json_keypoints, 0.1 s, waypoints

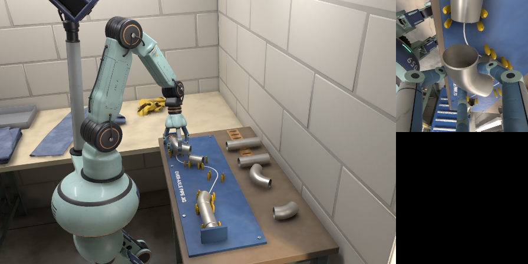R 291 34 88, -10 -29 -95, 76 -64 11, 47, tips 0 -28 145, 32 18 147, -25 15 146. Base. Camera -200 -1234 861, 38 80 -46, 90 -44 -4
{"arm": {"points": [304.0, 68.5, 201.7, 266.1, 55.1, 83.8, 316.8, 12.5, 91.2], "thumb": [0.0, -28.3, 145.5], "index": [31.6, 18.3, 146.6], "middle": [-24.7, 15.4, 145.7]}, "base": [0.0, 0.0, 0.000]}

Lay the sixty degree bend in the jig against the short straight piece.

{"arm": {"points": [306.6, 86.4, 192.0, 268.9, 66.1, 77.0, 306.7, 31.8, 82.1], "thumb": [1.0, -18.6, 142.3], "index": [5.7, 5.1, 135.7], "middle": [-7.7, 12.4, 140.1]}, "base": [-0.1, 0.4, 0.000]}
